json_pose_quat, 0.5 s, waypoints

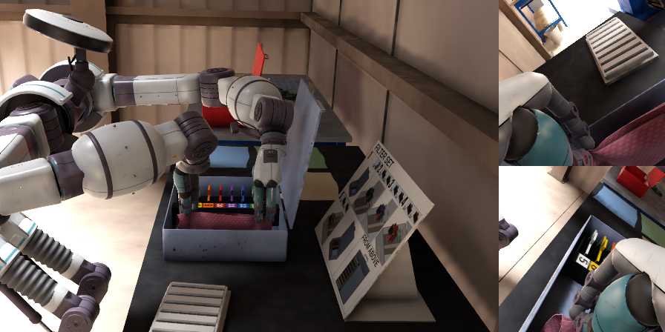R 500 -388 967, -1 -1 -100, -1 100 -1, 0, tips 20 57 150, 31 67 154, 6 68 153. L 687 -396 961, -1 0 -100, 2 100 0, 0, tips 22 -53 150, 32 -70 154, 6 -68 152. Base. Camera 593 -1654 1535, 4 94 -34, 100 -3 3
{"right": {"position": [0.500, -0.388, 0.967], "rotation": [0.003, 0.005, -1.000, 0.003], "gripper": 0.000, "thumb": [0.020, 0.057, 0.150], "index": [0.031, 0.067, 0.154], "middle": [0.006, 0.068, 0.153]}, "left": {"position": [0.687, -0.396, 0.961], "rotation": [0.003, -0.009, -1.000, -0.001], "gripper": 0.000, "thumb": [0.022, -0.053, 0.150], "index": [0.032, -0.070, 0.154], "middle": [0.006, -0.068, 0.152]}, "base": [0.000, 0.000, 0.000]}

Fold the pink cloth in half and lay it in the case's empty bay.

{"right": {"position": [0.500, -0.378, 0.959], "rotation": [-0.003, 0.001, -1.000, 0.007], "thumb": [0.025, 0.079, 0.140], "index": [0.029, 0.048, 0.145], "middle": [0.007, 0.062, 0.149]}, "left": {"position": [0.686, -0.384, 0.954], "rotation": [0.003, -0.007, -1.000, 0.001], "thumb": [0.025, -0.075, 0.140], "index": [0.029, -0.051, 0.146], "middle": [0.006, -0.063, 0.150]}}
